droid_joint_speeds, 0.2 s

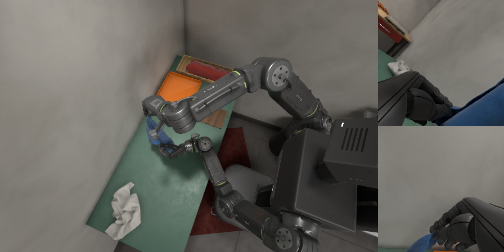R joints 132 0 -121 69 87 -73 96, 628 -14 1188, 31 2 -95, 84 -48 26, 0, tips 13 40 104, 22 44 106, 2 37 105, -11 38 102, -24 40 91. L joints 26 -8 -41 85 107 79 -20, 600 31 965, 100 -5 0, -5 -100 0, 0, tips 15 -36 105, 21 -40 105, 7 -40 107, -11 -39 102, -23 -40 92. Torso joints 676. Base. Camera 383 213 1783, 15 -36 -92, -93 -36 -1

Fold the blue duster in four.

[0.00, 0.01, 0.00, 0.03, -0.01, 0.00, 0.02, 1.00, 0.000, 0.000, 0.000, 0.000, 0.000, 0.000, 0.000, 0.000, 0.000, 0.000, 0.000, 0.000, 0.000, 0.000, 0.000, -0.02, 0.06, -0.01, 0.08, 0.06, -0.07, -0.03, 1.00, 0.000, 0.000, 0.000, 0.000, 0.000, 0.000, 0.000, 0.000, 0.000, 0.000, 0.000, 0.000, 0.000, 0.000, 0.000, 0.001, 0.000, 0.000, 0.00]
